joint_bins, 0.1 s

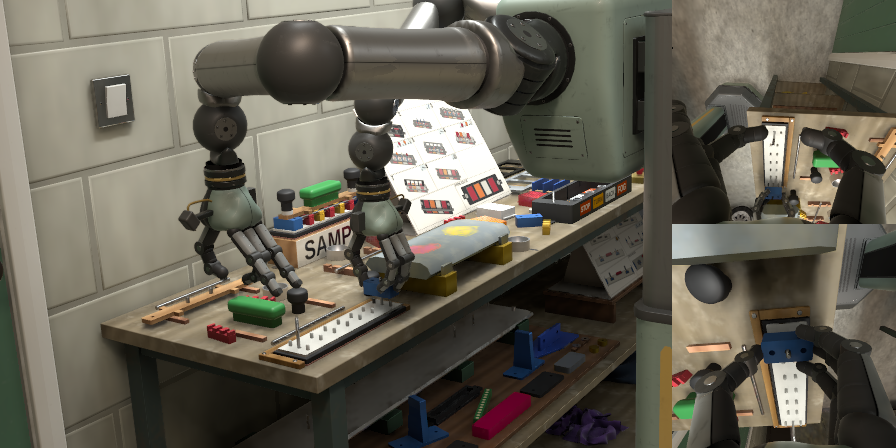R joints 105 -11 -120 97 -55 11 18, 399 107 62, -1 1 -100, -100 0 1, 52, tips 0 -32 145, 23 22 145, 0 38 147, -23 21 144. L joints 131 79 -133 115 -84 5 -58, 412 449 156, 1 -2 -100, 100 -2 1, 33, tips 0 27 129, 23 -102 129, 0 -24 130, -23 -99 132. Torso joints 787. Base. Camera -563 1442 585, 60 -76 -25, -79 -60 -6

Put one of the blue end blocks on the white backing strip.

127 128 127 127 128 127 128 76 128 128 128 128 128 128 128 128 128 128 128 128 128 128 128 128 128 128 128 67 128 128 128 128 128 128 128 128 128 128 128 128 128 128 128 128
